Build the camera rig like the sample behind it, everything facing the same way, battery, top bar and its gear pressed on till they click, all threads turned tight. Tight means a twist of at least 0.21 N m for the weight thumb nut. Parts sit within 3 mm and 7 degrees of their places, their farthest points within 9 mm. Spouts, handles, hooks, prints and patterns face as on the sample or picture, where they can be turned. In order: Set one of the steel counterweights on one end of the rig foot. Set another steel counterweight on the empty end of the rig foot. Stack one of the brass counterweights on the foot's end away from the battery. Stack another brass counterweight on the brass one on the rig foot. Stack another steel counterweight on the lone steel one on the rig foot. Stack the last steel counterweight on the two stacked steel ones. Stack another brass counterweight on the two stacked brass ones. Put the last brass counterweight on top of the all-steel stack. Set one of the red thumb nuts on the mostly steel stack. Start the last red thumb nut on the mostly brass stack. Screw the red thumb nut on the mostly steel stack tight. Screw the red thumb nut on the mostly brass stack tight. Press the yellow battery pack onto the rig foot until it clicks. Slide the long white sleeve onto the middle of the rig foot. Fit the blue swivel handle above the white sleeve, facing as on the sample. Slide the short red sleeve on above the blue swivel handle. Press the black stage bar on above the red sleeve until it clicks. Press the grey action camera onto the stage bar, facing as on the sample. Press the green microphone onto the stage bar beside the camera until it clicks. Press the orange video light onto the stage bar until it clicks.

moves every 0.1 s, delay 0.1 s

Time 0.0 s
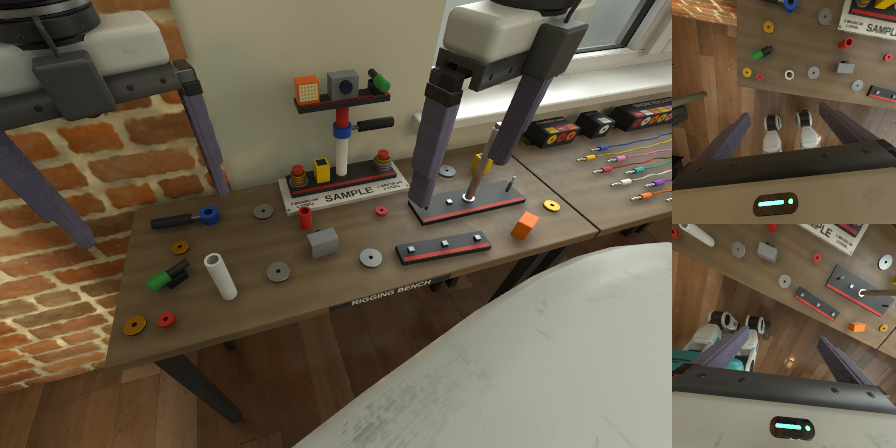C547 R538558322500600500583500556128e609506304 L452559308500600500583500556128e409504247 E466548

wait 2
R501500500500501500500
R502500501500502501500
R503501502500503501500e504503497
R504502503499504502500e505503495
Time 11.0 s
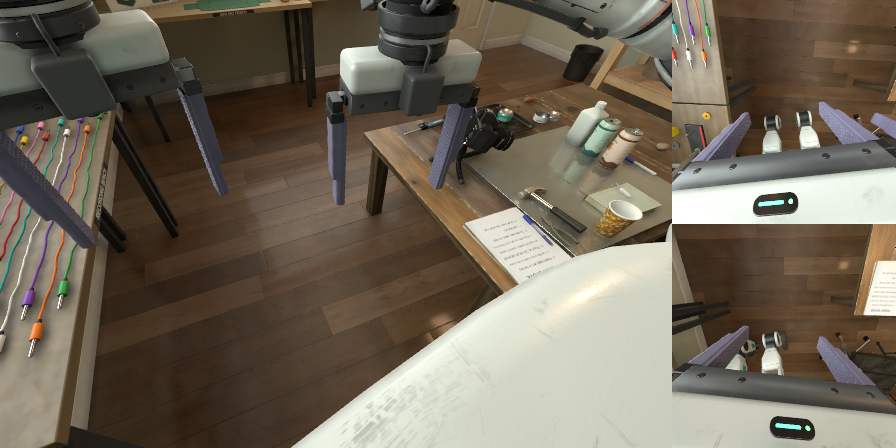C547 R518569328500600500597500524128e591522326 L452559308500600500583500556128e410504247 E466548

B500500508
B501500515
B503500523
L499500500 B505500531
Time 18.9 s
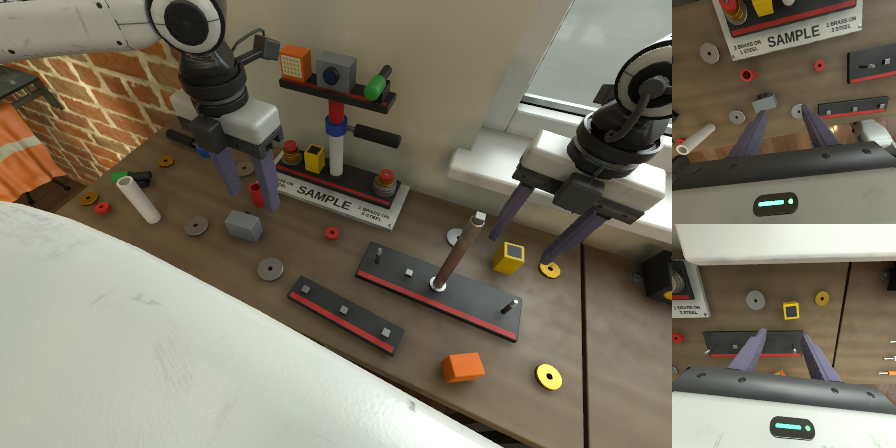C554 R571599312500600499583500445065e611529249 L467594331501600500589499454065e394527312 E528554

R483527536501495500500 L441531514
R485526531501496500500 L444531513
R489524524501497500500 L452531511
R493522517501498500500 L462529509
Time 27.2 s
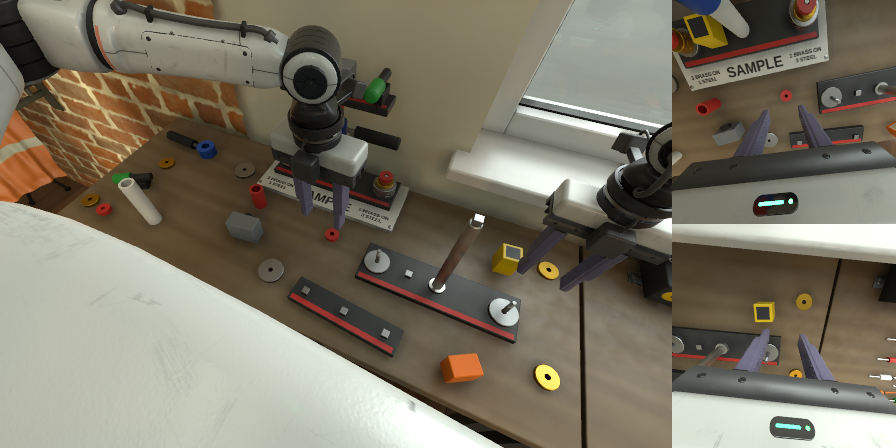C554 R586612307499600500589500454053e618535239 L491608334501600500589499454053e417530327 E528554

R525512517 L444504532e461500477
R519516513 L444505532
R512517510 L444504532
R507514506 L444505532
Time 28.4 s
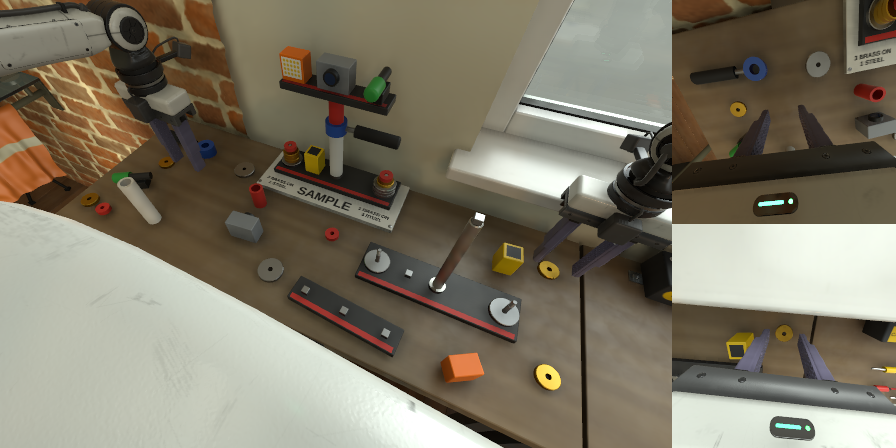C554 R599620316500600500589500454053e615539244 L417615376501600500589499454053e389533308 E528554

L463509524
L474509518
L484508512
L493505506
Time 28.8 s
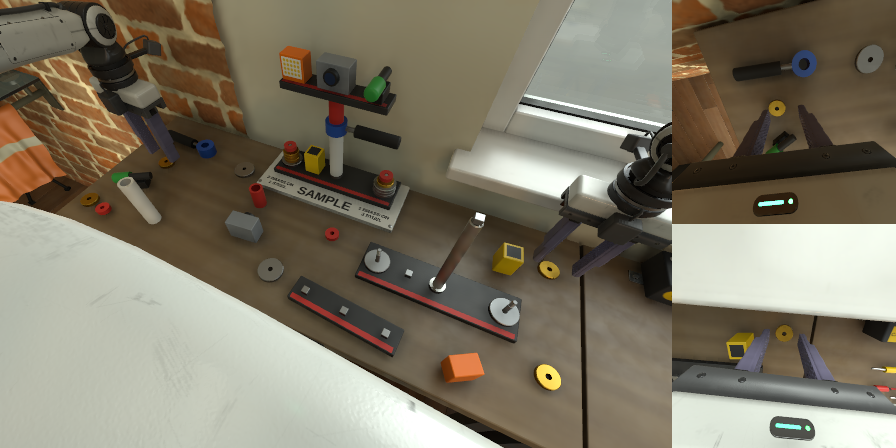C554 R599620316500600500589500454053e615539244 L400619386501600500589499454053e394535313 E528554

hold
L500500500
hold
L500501500
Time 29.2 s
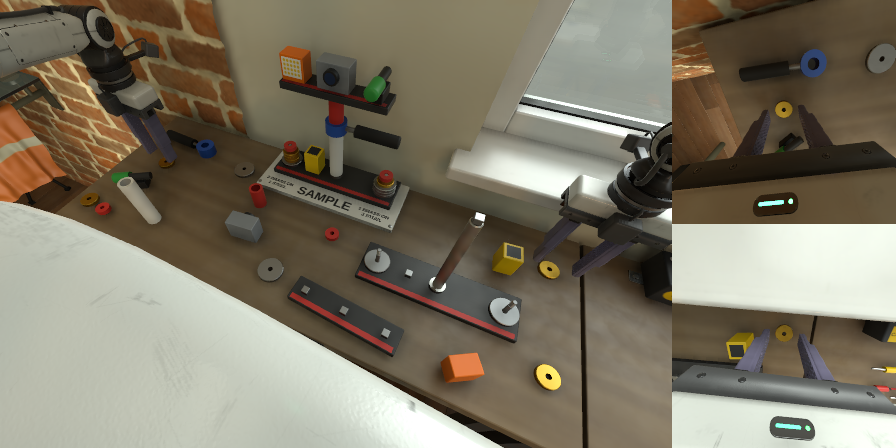C554 R599620316500600500589500454053e615539244 L398620387500600500589500454053e395536314 E528554

L500505500
L500510500
L500513500
L501513500
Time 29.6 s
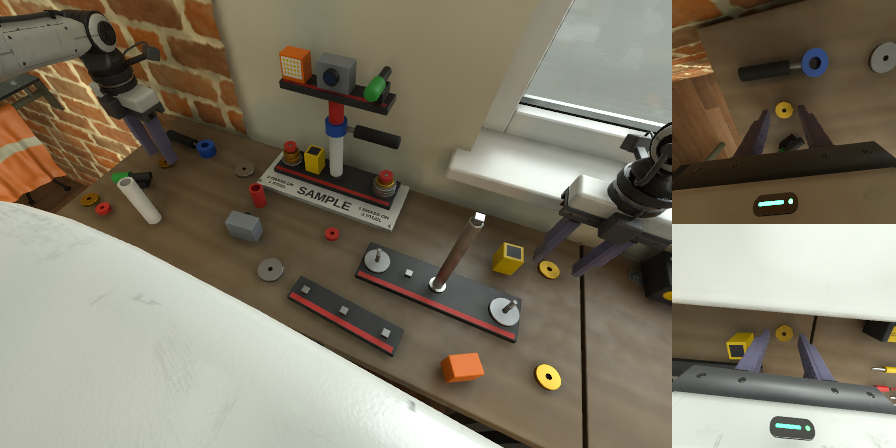C554 R599620316500600500589500454053e615539244 L398623387500600500589500454053e396536314 E528554

L501509500
L500505500500500501460
L500502500500500500460
L500500500500500500460
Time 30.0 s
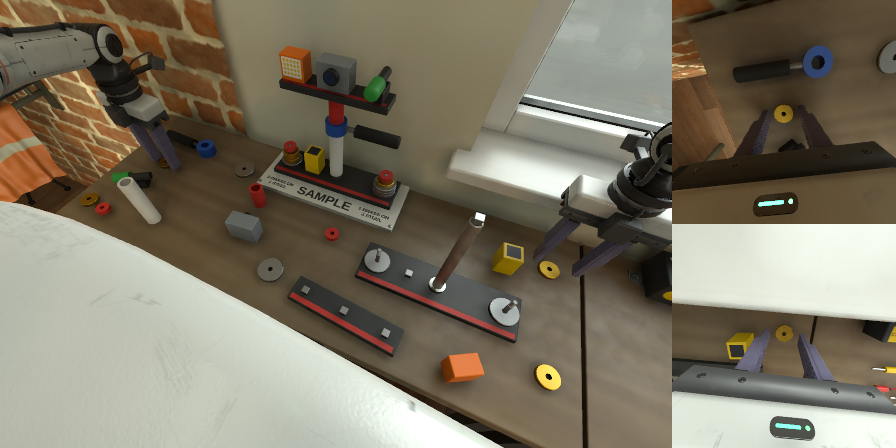C554 R599620316500600500589500454053e615539244 L398627387500600500589500454053e397538315 E528554

hold
hold
L500500500500500500465
L501499500
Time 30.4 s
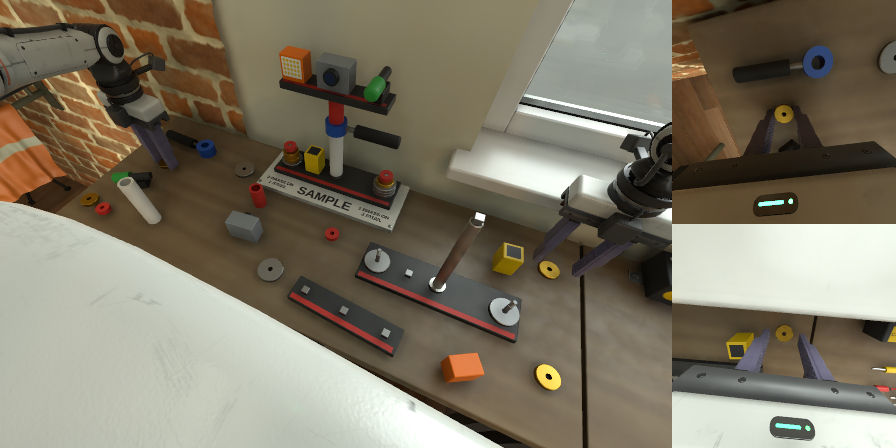C554 R599620316500600500589500454053e615539244 L398627387500600500589500454035e397538315 E528554

L505495497
L511491494
L524487487
L536484480
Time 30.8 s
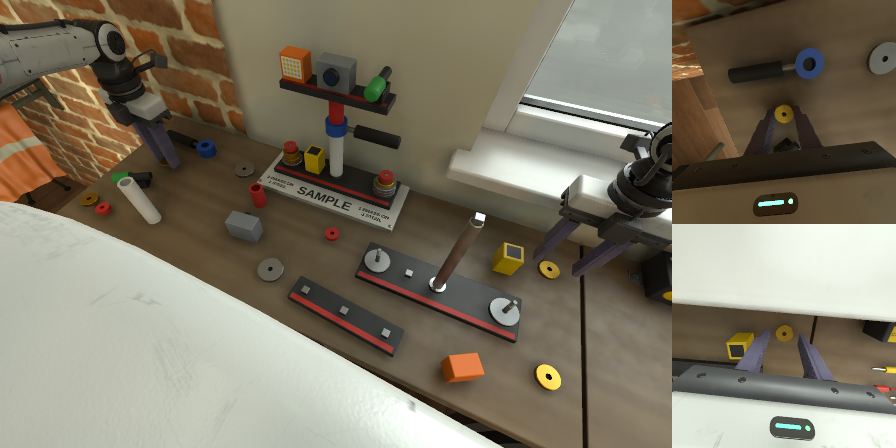C554 R599620316500600500589500454053e615539244 L402624385499600500589501454035e395537313 E528554

L547482475
L553482472e492492494
L556483470e497493498
L556484470e501496502
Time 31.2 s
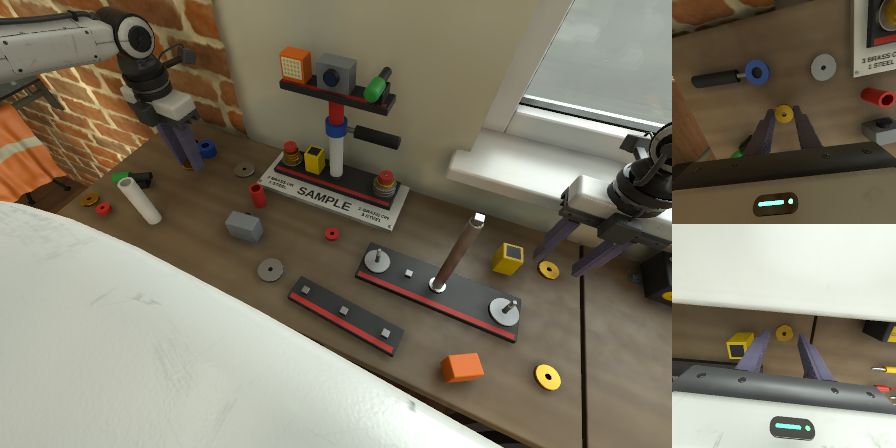C554 R599620316500600500589500454053e615540244 L420618376499600501589501454035e389534308 E528554

L557486471e507497506
L558487471e512496511
L558490470e516496514
L558493469e520496517
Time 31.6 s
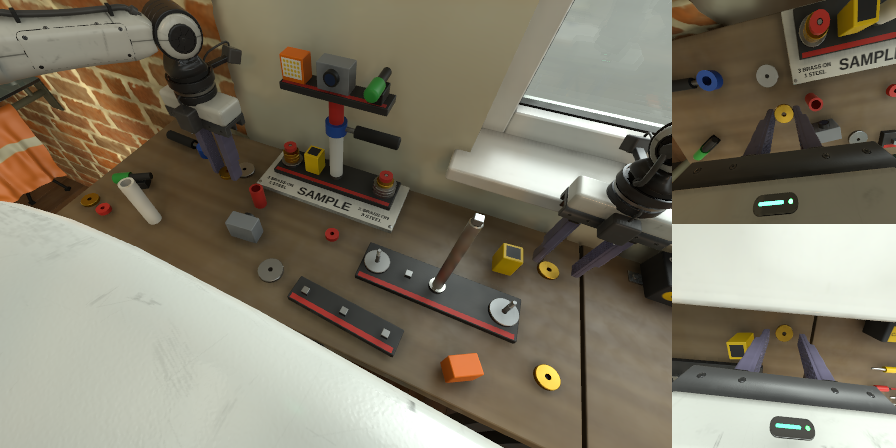C554 R599621316500600500589500454053e615540244 L448611362499600501589501454035e392532311 E528554

L557495469e524496519
L557497468e528495520
L556499467e533497521
L556498466e538497521
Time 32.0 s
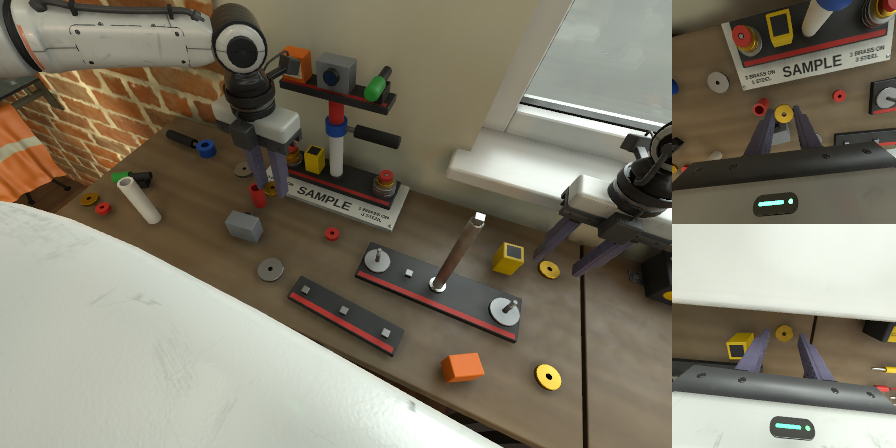C554 R599620316500600500589500454053e615539244 L473608348499600501589501454035e402529319 E528554

L555499466e540497519
Re500499500 L555500466e544498517
L554500466e548498515
R500499500 L552500466
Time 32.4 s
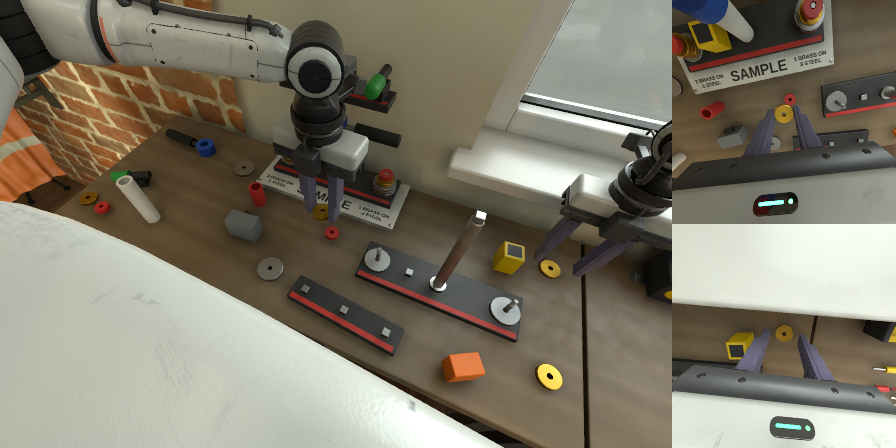C554 R599620316500600500589500454053e615539244 L497608333499600501589501454035e421528328 E528554

L546502470
L538503475
L527504482
L518505489
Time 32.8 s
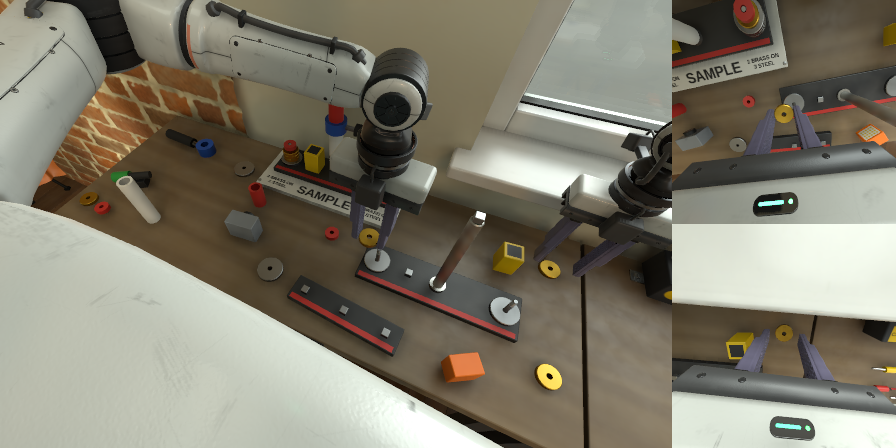C554 R599620316500600500589500454053e615538244 L516609320499600500589501454035e442528332 E528554

L509503495
hold
hold
L499500500
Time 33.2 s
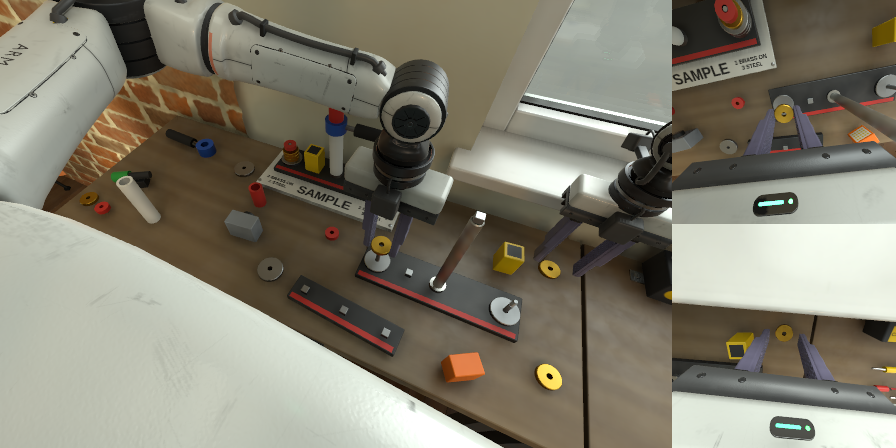C554 R599620316500600500589500454053e615538244 L520610318500600500589500454035e447529332 E528554

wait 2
L499501500
L499503500
L500506500
L500507500
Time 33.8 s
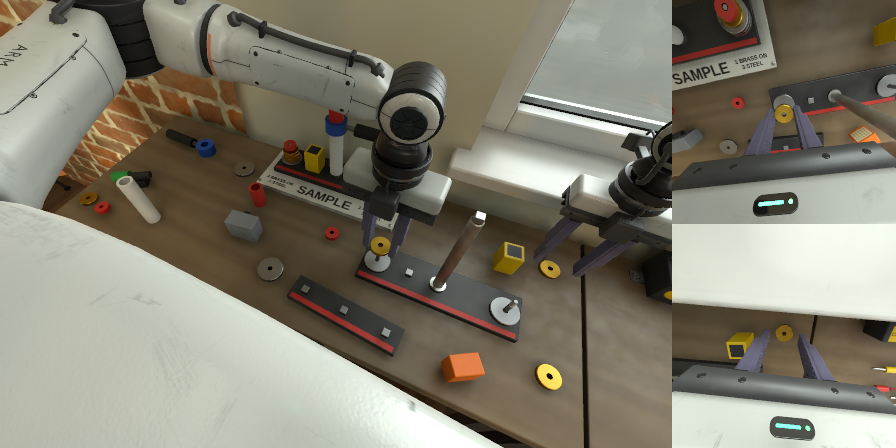C554 R599620316500600500589500454053e615538244 L519611318500600500589500454035e447530332 E528554

L500507500
L500507500
L500505500
hold
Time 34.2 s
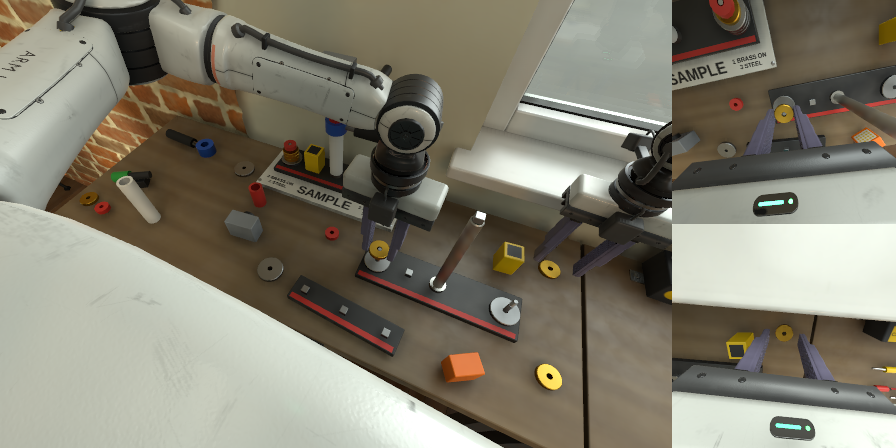C554 R599620316500600500589500454053e615538244 L519614318500600500589500454035e447531332 E528554

hold
hold
R500505500 L500505500e502500500
R500511500 L500511500e501501501
R500514500 L500514500
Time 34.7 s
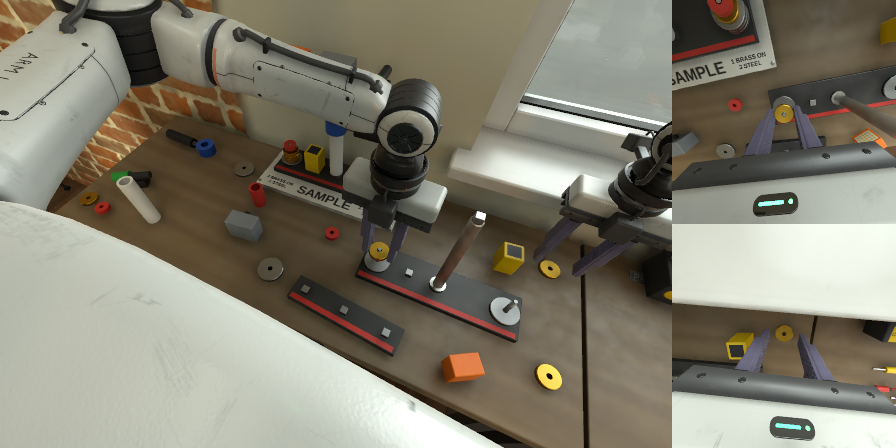C554 R599621316500600500589500454053e615539244 L519615318500600500589500454035e447532332 E528554

R500514500 L500519500
R500510501 L500517500499500500500
R500504500500500500460 L500506500500500500513
R500501500500500500460
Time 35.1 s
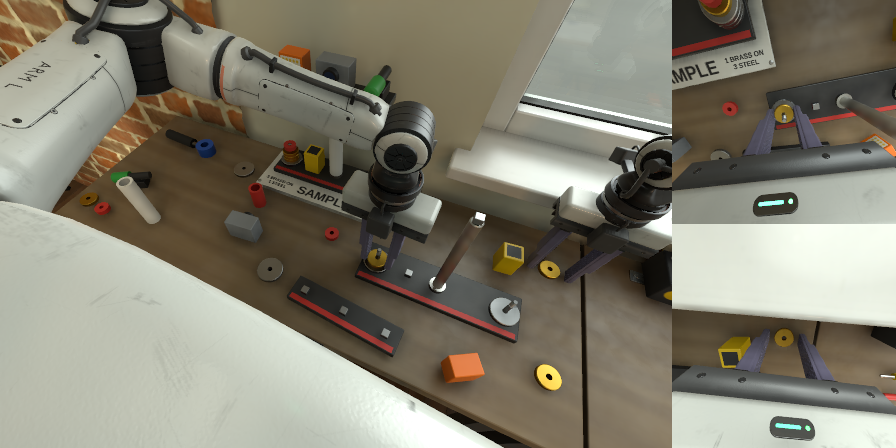C554 R599626316500600500589500454053e614541244 L519621318500600500589500454035e448534332 E528554

R500501500500500500460
hold
R500500500500500500465
R500500500
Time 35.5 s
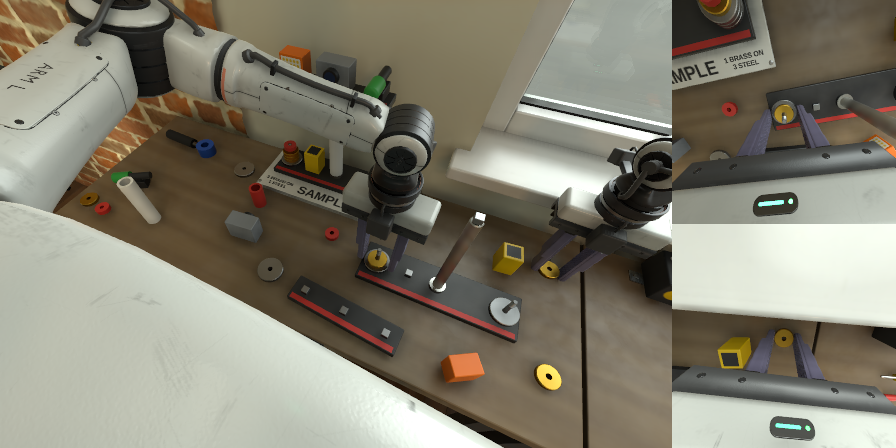C554 R599627316500600500589500454035e614542244 L519622318500600500589500454048e448535332 E528554

R500499500 L500498500
R499492500 L500490500499499500500
R498483500 L499481501500498500517
R493474500 L493473505500496500500
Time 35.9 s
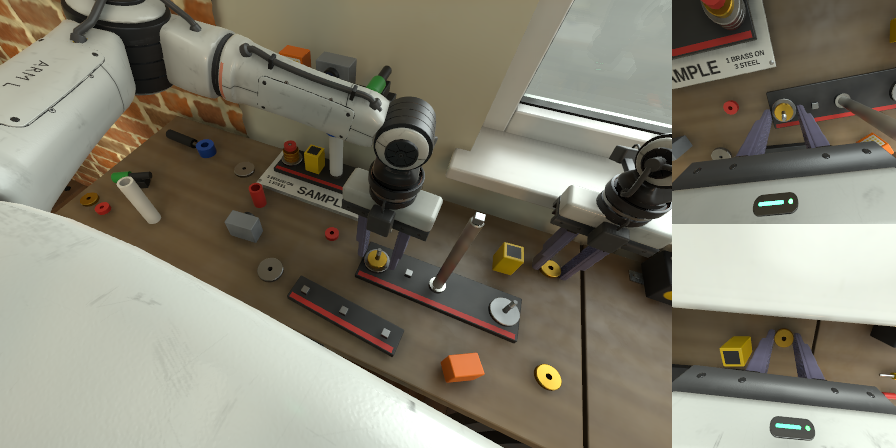C554 R599624316500600500589500454035e614541244 L519618318500600500589500455048e448534332 E528554

R486467500 L486470510500493500500
R474466500 L473477520500490500500
R462470502 L461487528500486500500e457493496
R452475505 L452496532499483500500e451495492
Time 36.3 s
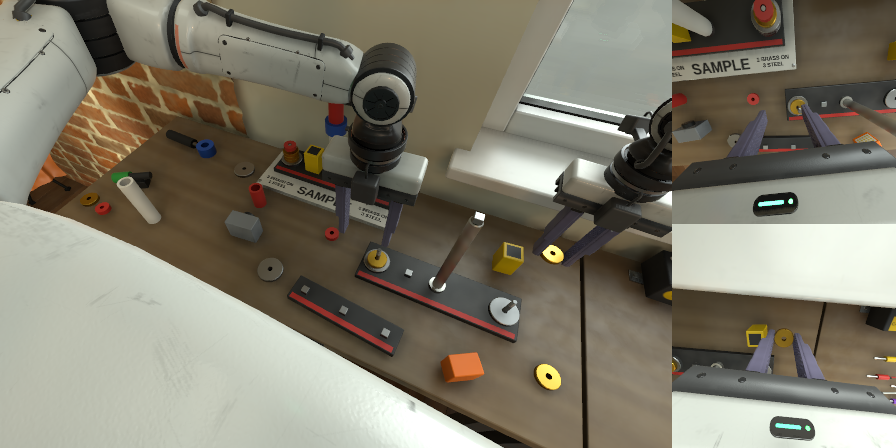C554 R593612316500600500589500454035e614535245 L513608323500600500593500464065e439529332 E528554

R448479507 L447501533500481500500
R446485507 L446502533500480501500
R445487507 L446502533500479501500
R444491505 L447504535500478501500
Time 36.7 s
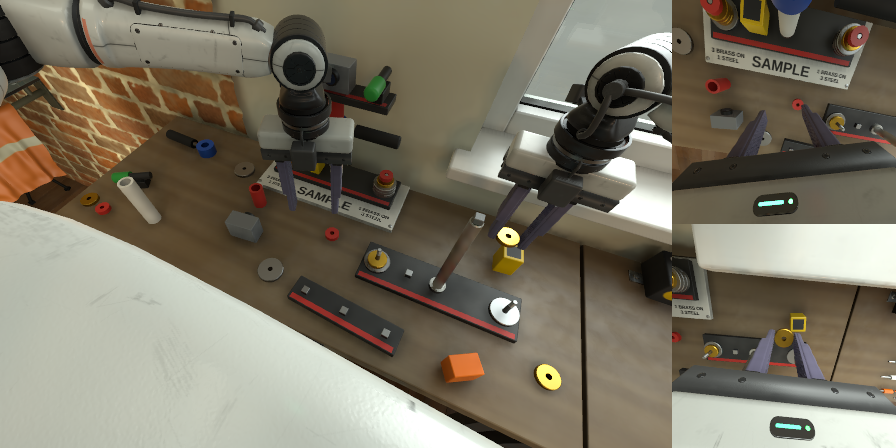C554 R570603318500600500589500454035e607531253 L490607338500600500600500491065e417528326 E528554

R444495503 L448505538500478500500
R444498501 L452507541500479500500e477502486
R444500499 L456510544501480501500e488500492
R446505498 L460512547501482501500
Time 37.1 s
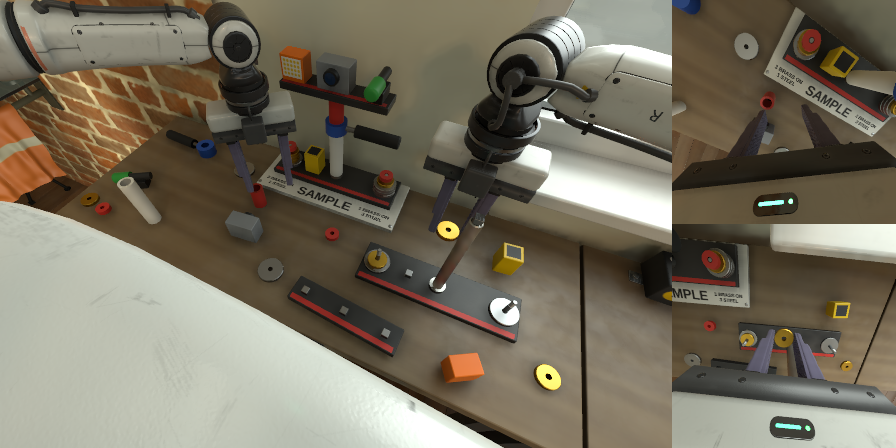C554 R543601320501600500589499454035e595530263 L465611356501600499596500528065e402531319 E528554

R450509498 L463513547501484501500
R460514498 L469514542501487500500
R471517498 L476514535501490500500
R483517498 L485513525501493501500
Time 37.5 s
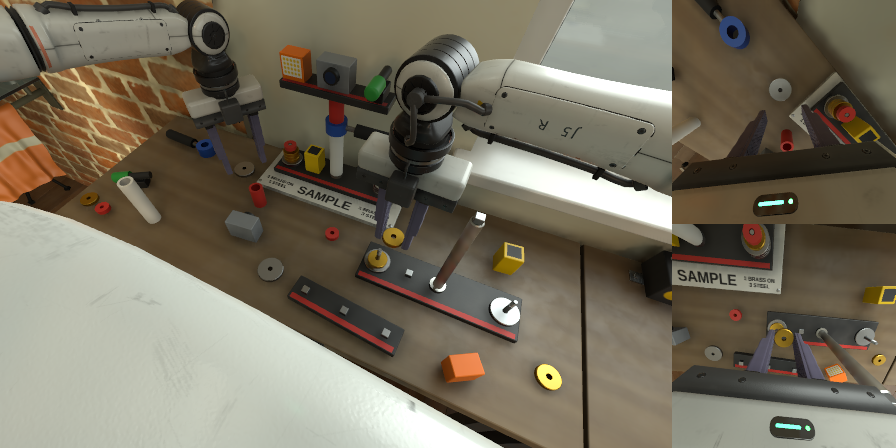C554 R523605319501600500589499454035e581532270 L449616375501600499587500550065e402532319 E528554

R492514499 L492511516501496501500
R498508500 L497507507
L500502502
hold
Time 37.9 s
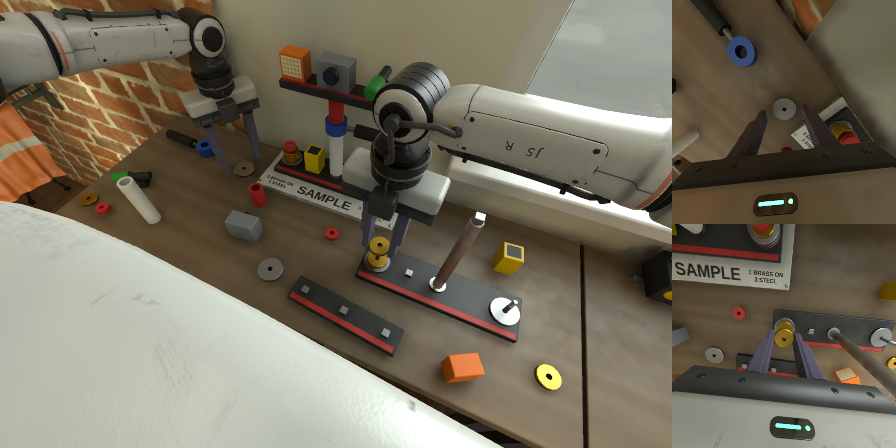C554 R519610318500600500589500454035e578535272 L446620381500600500584500554065e405534321 E528554

L501500500500500500500
hold
L500500500
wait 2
R501501501
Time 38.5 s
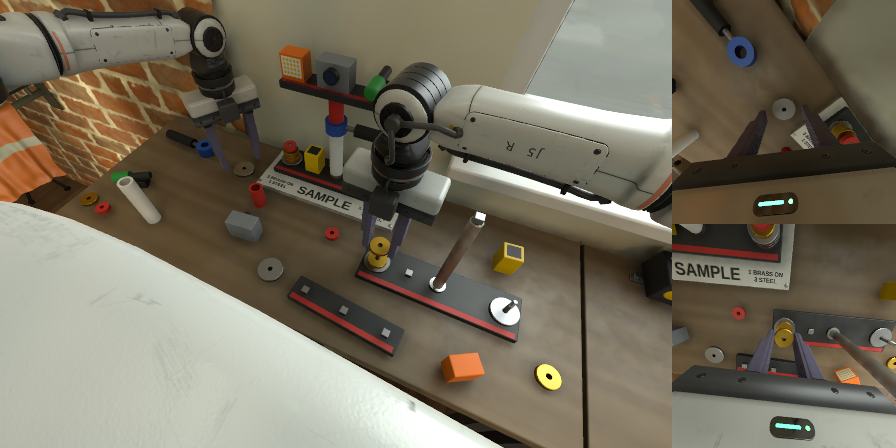C554 R519610318500600500589500454035e578535272 L446620381500600500584500554065e405534321 E528554

hold
R500502500
R500505500
R500507500
